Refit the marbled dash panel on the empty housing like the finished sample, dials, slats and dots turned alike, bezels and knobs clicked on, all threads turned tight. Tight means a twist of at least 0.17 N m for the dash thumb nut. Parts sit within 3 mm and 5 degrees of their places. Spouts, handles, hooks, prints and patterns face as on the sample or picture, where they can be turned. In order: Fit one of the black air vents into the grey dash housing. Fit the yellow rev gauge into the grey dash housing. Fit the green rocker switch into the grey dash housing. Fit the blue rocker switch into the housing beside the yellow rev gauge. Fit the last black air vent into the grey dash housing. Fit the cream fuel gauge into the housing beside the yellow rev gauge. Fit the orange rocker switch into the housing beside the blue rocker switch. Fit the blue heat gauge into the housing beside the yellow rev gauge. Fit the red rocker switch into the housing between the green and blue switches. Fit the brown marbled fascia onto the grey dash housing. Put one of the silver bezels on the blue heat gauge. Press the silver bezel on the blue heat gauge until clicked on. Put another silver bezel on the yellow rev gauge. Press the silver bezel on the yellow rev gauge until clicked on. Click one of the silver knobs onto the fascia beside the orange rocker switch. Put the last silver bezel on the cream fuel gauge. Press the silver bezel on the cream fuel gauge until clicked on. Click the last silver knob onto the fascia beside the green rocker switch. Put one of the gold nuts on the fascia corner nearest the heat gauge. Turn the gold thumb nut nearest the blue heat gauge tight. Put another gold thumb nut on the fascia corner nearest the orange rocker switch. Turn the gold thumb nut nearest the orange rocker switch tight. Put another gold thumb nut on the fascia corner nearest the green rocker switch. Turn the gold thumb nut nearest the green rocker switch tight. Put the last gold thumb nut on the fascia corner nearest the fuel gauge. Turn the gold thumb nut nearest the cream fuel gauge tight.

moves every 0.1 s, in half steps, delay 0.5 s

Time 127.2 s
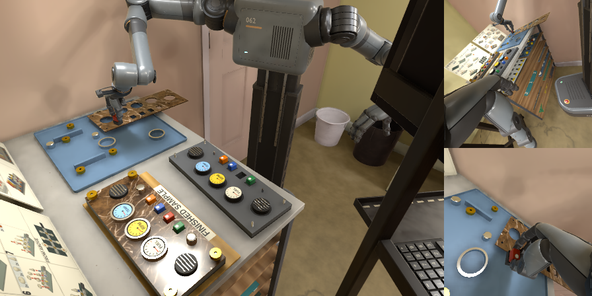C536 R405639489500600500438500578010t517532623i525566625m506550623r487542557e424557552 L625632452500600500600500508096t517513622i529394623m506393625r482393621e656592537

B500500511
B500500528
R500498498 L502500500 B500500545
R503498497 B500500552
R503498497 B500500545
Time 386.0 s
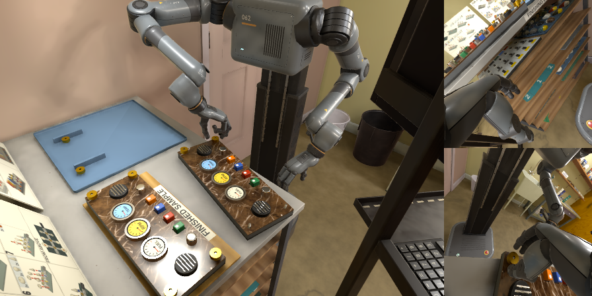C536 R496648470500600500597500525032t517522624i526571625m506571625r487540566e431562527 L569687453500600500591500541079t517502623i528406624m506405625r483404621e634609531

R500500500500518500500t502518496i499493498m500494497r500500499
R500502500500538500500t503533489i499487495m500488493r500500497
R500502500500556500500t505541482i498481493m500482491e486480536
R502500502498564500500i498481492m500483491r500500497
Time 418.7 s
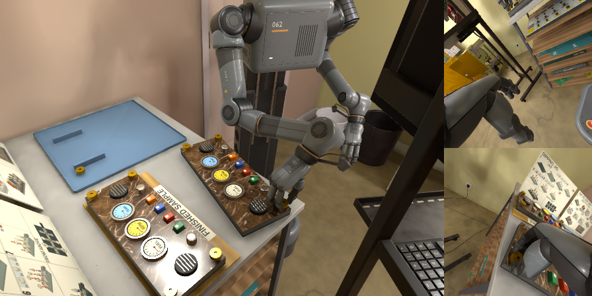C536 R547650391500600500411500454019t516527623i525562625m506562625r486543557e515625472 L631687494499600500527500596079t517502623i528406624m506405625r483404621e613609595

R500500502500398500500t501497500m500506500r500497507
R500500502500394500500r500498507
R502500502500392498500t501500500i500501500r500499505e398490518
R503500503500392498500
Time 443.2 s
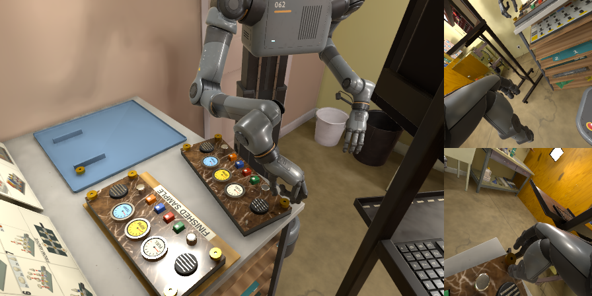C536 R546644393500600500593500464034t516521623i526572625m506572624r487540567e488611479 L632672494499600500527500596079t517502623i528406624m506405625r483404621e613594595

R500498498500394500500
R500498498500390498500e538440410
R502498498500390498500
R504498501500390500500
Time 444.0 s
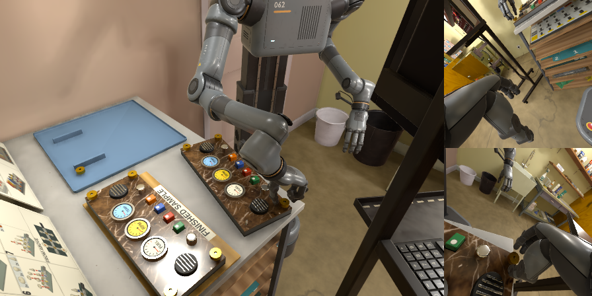C536 R546647393500600499590500543034t516521623i526572625m506572624r487540567e491599460 L631672494499600500527500596079t517502623i528406624m506405625r483404621e613594595

R502498498500392500500e543442473
R502500500500396500500e525452481
R500500500500416500500e509466486
R498502502500440500500e501476488
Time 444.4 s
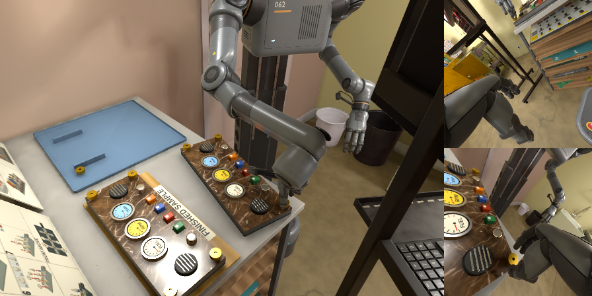C536 R547647393501600500530500595034t516521623i526572625m506572624r487540567e503584444 L632672494499600500527500596079t517502623i528406624m506405625r483404621e613594595

R500502500500466500500
R500500500500486500500e501488496
R500500500500496500500
R500500500
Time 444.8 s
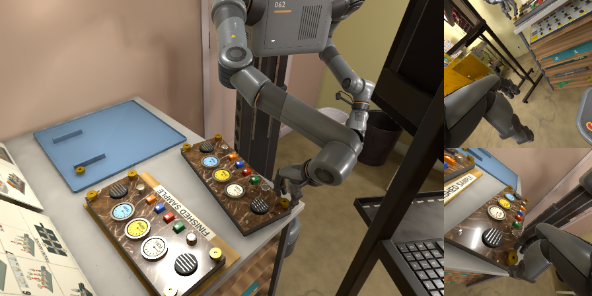C536 R547646392501600500454501589034t516521623i526572625m506572624r487540567e511571437 L632672494499600500527500596079t517502623i528406624m506405625r483404621e613594595

hold
hold
R500514502t501505500i499494500m500495500
R500524502t501511500i499490500m500489500
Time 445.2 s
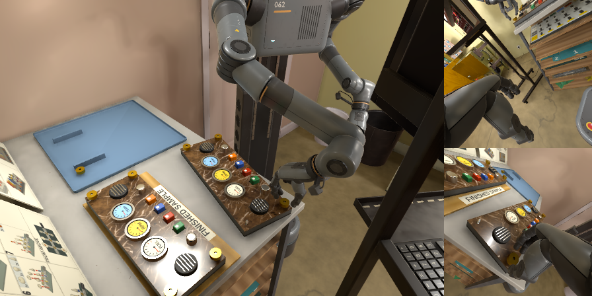C536 R547646392501600500430500571034t516521623i526572625m506572624r487540567e511567436 L631672494499600500527500596079t517502623i528406624m506405625r483404621e613594595

R500520502t501507499i500496499m500497499r500500499
Rt500499500i500498500m500499500r500499500
Rt500506499i500495499m500497499r500500499
R500502500t501518495i499488497m500490497r500500498
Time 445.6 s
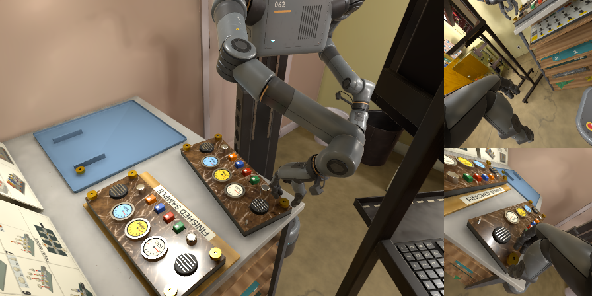C536 R547647392501600500429500571034t516522623i526572625m506572624r487540567e511566436 L631672494499600500527500596079t517502623i528406624m506405625r483404621e613594595

R500500500500508500500t503528490i499485495m500486495r500500497
R502500500500518500500r500500497
R500500500500538500500t504527490i499485495r500500497
R500500502500558500500r500500497
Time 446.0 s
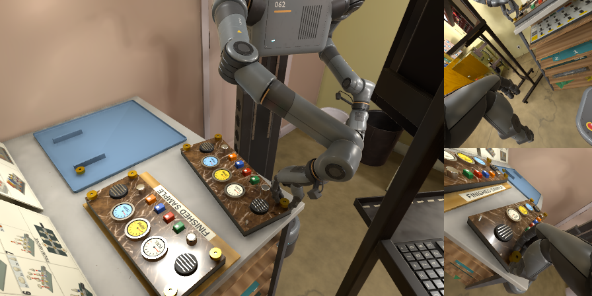C536 R547650392500600500430500571024t517526623i525566625m506567624r487540566e512568437 L632672494499600500527500596079t517502623i528406624m506405625r483404621e613594595

R500500502500582500500t504528489i499484495m500487495r500500497
R500500502500600500500t504530488i499483494m500486494r500500497e472502498
R498500502500610500500t504529488
R500500502500610498500t504528489i499484495m500487495r500501498
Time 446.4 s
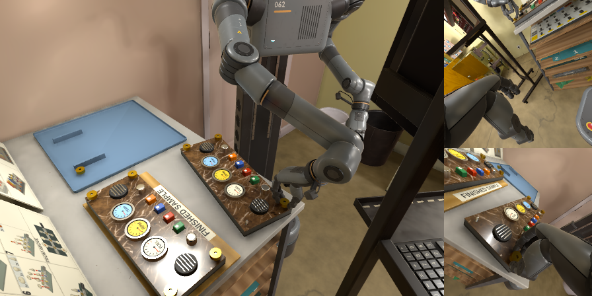C536 R547650392500600500437500577019t517529623i525564624m506564624r487540563e513569437 L631672494499600500527500596079t517502623i528406624m506405625r483404621e613594595

R500500502500610498500e393500513
R500500502500610498500t503527490i499485495m500488495r500501498
R500500502500610500500
R500500502500610500500t503525491i499486495m500489495r500501499
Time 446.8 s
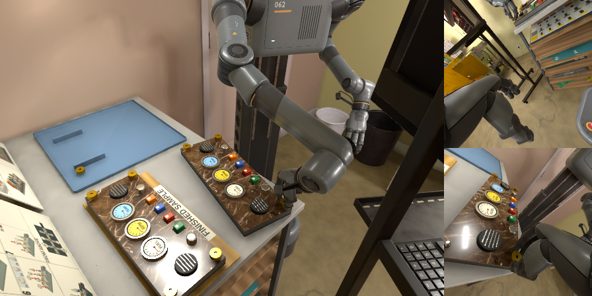C536 R546650392500600499496501600018t517529623i525564625m506563624r487540559e511570437 L632672494499600500527500596079t517502623i528406624m506405625r483404621e613594595

R500500500500608500500t503524492i499487496r500502499e400480543
R500500500498604500500t503523492m500490496
R500500500498592500500
R500500500498576498500
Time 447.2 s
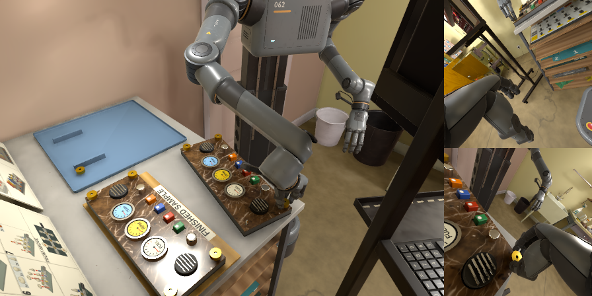C536 R546650393500600499571500571018t517529623i525564625m506563624r487541557e489570440 L631672494499600500527500596079t517502623i528406624m506405625r483404621e613594595

R500500500498568498500e468498524
R502500500500568500500e470538541
R502498500500570500500e479580557
R500498498498574500500e493594560
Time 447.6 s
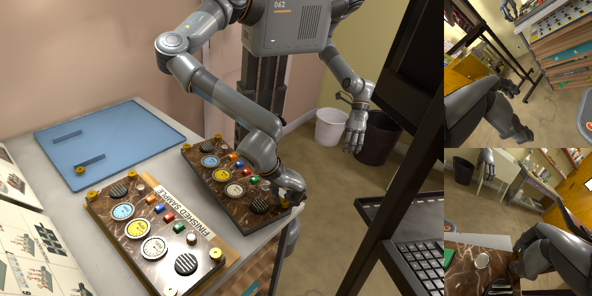C536 R546650393499600500600501500019t517529623i525564625m506563624r486543556e469567448 L631672494499600500527500596079t517502623i528406624m506405625r483404621e613594595

R498500498498586500500
R498498498500602500500
R497498495500610500500
R497500495498612502500
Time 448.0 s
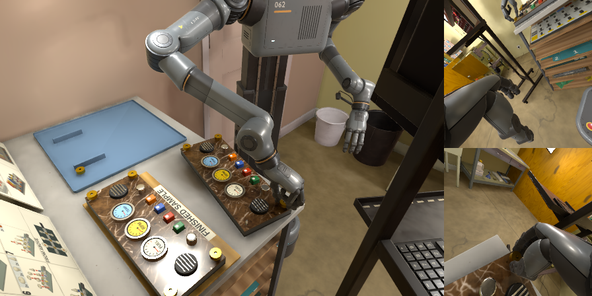C536 R547650393499600500587501450019t517529623i525564625m506564624r486543556e461568455 L631672494499600500527500596079t517502623i528406624m506405625r483404621e613594595

R497500497500614502500e587566503
R498500500500614502500
R498500500502612502500
R498500502502610500500e614528484
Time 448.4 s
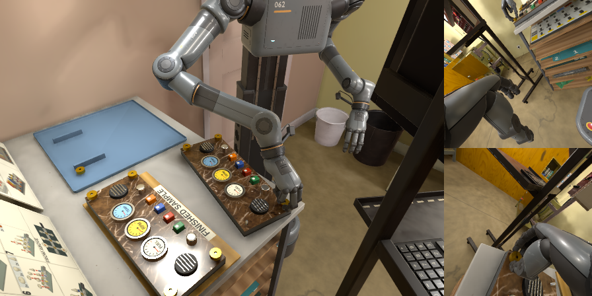C536 R547650393500600501537501407019t517529623i525564625m506564624r486543556e462587466 L632672494499600500527500596079t517502623i528406624m506405625r483404621e613594595

R498500502502594502500
R497500503502568502500
R497500503500540502500
hold
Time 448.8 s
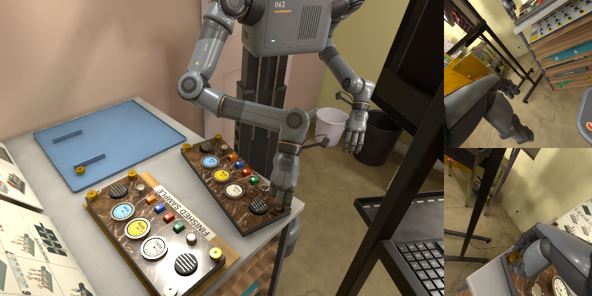C536 R547650392500600500456500410019t517529623i525564625m506563624r486543556e480602468 L632672494499600500527500596079t517502623i528406624m506405625r483404621e613594595

hold
Rt503521493i499488496
R500498502t501510497i500494498m500496498
R500496500t499500500i500501500m500501500
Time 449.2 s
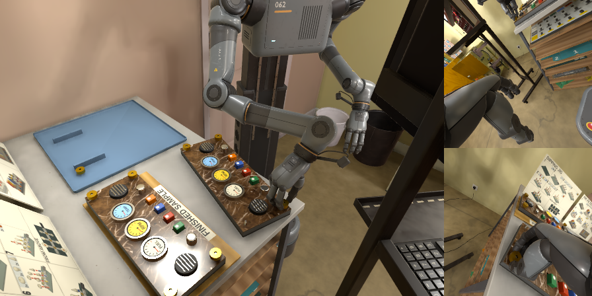C536 R547650392500600500412500452019t517529623i525564625m506563624r486543556e501606466 L632672494499600500527500596079t517502623i528406624m506405625r483404621e613594595

R500492498t499499500
R500486500t500499500i500501500m500502500
R500482500500490498500t500499500i500502500m500502500
R500484500500474498500t500497500i500503500m500504500
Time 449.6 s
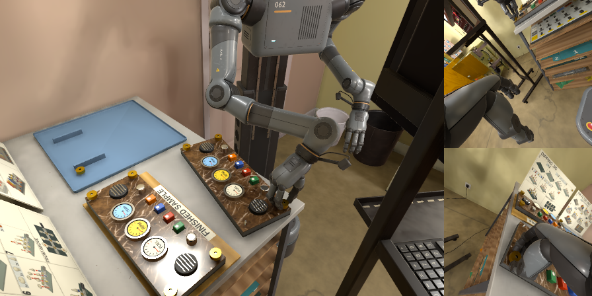C536 R547650392499600500411499455019t518528623i525564625m506563624r486543556e503606465 L632672494499600500527500596079t517502623i528406624m506405625r483404621e613594595

R500490500500442500500t500495500i501506500m500506500r500498504e436494502
R500496498500412500500r500497506e404486507
R500498500500398500500m500504500r500498507
R500500502500394500500r500499506
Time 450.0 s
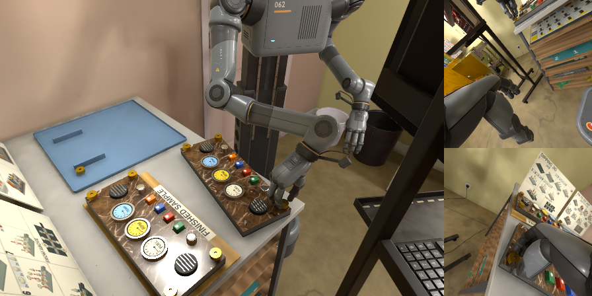C536 R547648392499600500411499454023t517526623i525566625m506565624r486543556e503606465 L631672494499600500527500596079t517502623i528406624m506405625r483404621e613594595

R502500502500392500500r500500505e395452510
R502500500500392498500
R502500500500392498500
R502498500500394498500
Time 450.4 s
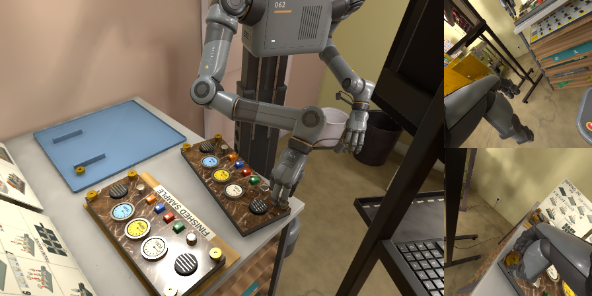C536 R547646392499600500443500418033t517522623i526572625m506571624r487541561e491604466 L632672494499600500527500596079t517502623i528406624m506405625r483404621e613594595

R502496500500398498500e454416469
R500498500500404498500
R498500498500412498500
R500500498500418498500
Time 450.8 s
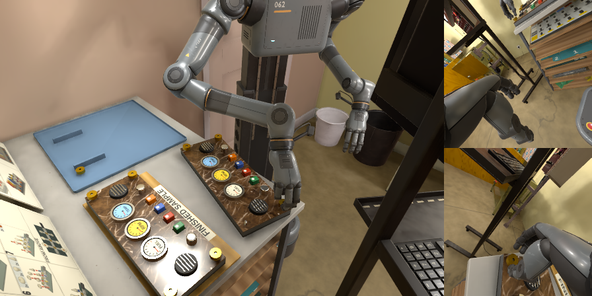C536 R547647392499600500518501402034t517521623i526572625m506572624r487540566e470595467 L631672494499600500527500596079t517502623i528406624m506405625r483404621e613594595

R500498498500420498500
R500498498500418500500
R502496498502412500500
R502496498502406498500
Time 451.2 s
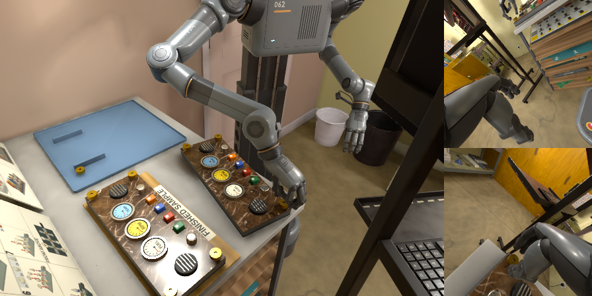C536 R547647393499600500580501439034t517521623i526572625m506572624r487540567e460579462 L631672494499600500527500596079t517502623i528406624m506405625r483404621e613594595

R502498500502400498500
R502500500502394498500
R504498499502392500500
R504498501500392500500
